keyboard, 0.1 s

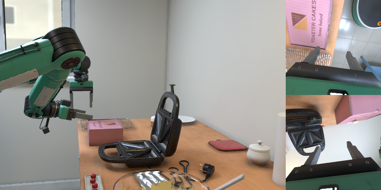R -231 255 1183, 84 25 48, -50 -2 87, 80. L -298 256 1414, 0 100 1, -97 1 -22, 80. Base. Camera 418, 0 14 99, 100 -2 0

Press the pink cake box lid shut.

L> a3 r1 w1
